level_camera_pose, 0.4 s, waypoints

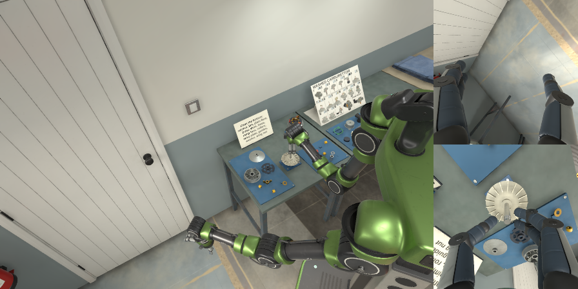R 270 1232 1109, 0 100 0, -5 0 -100, 28, tips 0 -23 145, 12 22 147, -12 22 146. L -296 1305 577, -43 88 20, 79 48 -38, 126, tips 0 75 145, 12 -74 147, -12 -74 147. Base. Camera 2184, -11 71 70, 99 15 0
R567808527500600500495500400028t500500500i500500500m500500500 L426826394457588520579548462126t500500500i500500500m500500500 B500500500

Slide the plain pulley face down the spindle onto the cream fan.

R556802532500600499487499401028
